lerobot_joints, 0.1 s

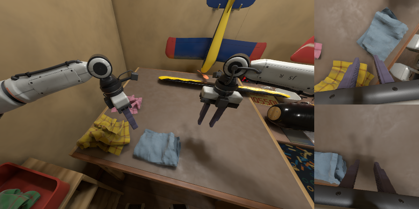R joints 97 50 -98 102 -78 87 64, 432 -221 902, -12 8 -99, -22 -97 -5, 41. L joints 83 40 -80 104 97 -88 7, 425 110 911, -10 -23 -97, -83 -52 21, 41. Torso joints 328. Base. Head 0 45. Camera 151 0 1300, 71 0 -71, 0 -100 0
{"right_j1.pos": 96.6, "right_j2.pos": 49.9, "right_j3.pos": -97.7, "right_j4.pos": 102.4, "right_j5.pos": -78.1, "right_j6.pos": 87.3, "right_j7.pos": 64.3, "right_grip.pos": 32, "left_j1.pos": 83.1, "left_j2.pos": 40.2, "left_j3.pos": -79.7, "left_j4.pos": 104.2, "left_j5.pos": 97.2, "left_j6.pos": -87.6, "left_j7.pos": 6.7, "left_grip.pos": 32, "t1.pos": 328.3, "forward.pos": 0.0, "left.pos": 0.0, "turn_left.pos": 0.0, "pan.pos": 0.1, "tilt.pos": 45.0}

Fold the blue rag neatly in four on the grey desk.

{"right_j1.pos": 96.7, "right_j2.pos": 50.1, "right_j3.pos": -97.7, "right_j4.pos": 102.4, "right_j5.pos": -78.1, "right_j6.pos": 87.3, "right_j7.pos": 64.1, "right_grip.pos": 32, "left_j1.pos": 83.1, "left_j2.pos": 39.5, "left_j3.pos": -79.9, "left_j4.pos": 104.0, "left_j5.pos": 97.1, "left_j6.pos": -87.9, "left_j7.pos": 6.2, "left_grip.pos": 32, "t1.pos": 328.3, "forward.pos": 0.0, "left.pos": 0.1, "turn_left.pos": 0.0, "pan.pos": 0.3, "tilt.pos": 45.0}
